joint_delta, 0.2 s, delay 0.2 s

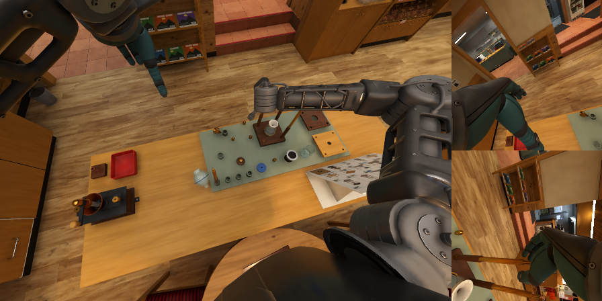R joints 85 70 -101 117 26 -88 49, 524 -441 278, -6 -68 -73, 99 -11 3, 30, tips 15 24 125, 24 69 126, 6 70 125, -10 40 66. L joints 110 14 -77 89 73 -98 72, 531 -39 564, 0 0 -100, -100 0 0, 96, tips 15 12 123, 21 -106 124, 4 -106 125, -13 -107 122. Torso joints 498. Head -31 67. Camera 210 -30 797, 33 -20 -92, -52 -86 0

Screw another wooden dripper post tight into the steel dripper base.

R498456423500378456446499t500500500i500500500m500500500r500500500
